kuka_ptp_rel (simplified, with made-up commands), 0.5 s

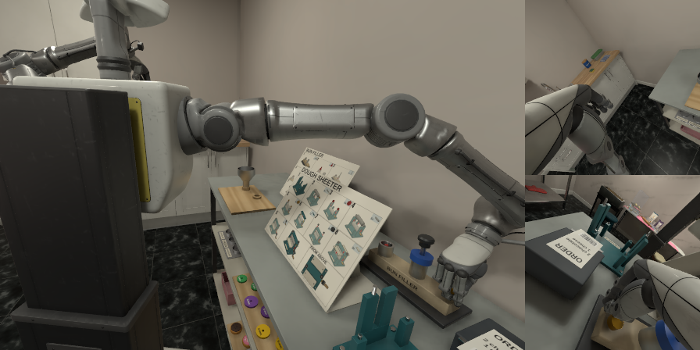R joints 5 99 -115 47 1 84 -34, -8 -816 70, -1 0 -100, -43 90 0, 0, tips 18 47 134, 26 56 136, 7 54 134, -11 44 70. L joints 89 74 -46 120 85 -97 65, 592 247 522, 0 0 -100, -100 0 0, 104, tips 9 10 133, 25 -112 135, 7 -113 135, -11 -113 131. Torso joints 766. Base. Camera -494 -376 491, 96 6 -29, 7 -100 4

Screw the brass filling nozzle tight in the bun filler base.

R: PTP_REL {A1 -5.13, A2 -4.35, A3 -4.10, A4 -6.19, A5 16.98, A6 8.51, A7 9.45}
R: SET_thumb({thumb_x -1.4, thumb_y -12.6, thumb_z 5.3})
R: SET_index({index_x 1.5, index_y 6.6, index_z 2.6})
R: SET_middle({middle_x 0.5, middle_y 5.7, middle_z 3.0})
R: SET_ring({ring_x -0.5, ring_y 1.9, ring_z -2.8})
L: PTP_REL {A1 0.34, A2 -0.21, A3 -0.16, A4 0.04, A5 0.04, A6 -0.20, A7 0.25}
SET_base({forward -0.1, left 0.3, turn_left 0.01})
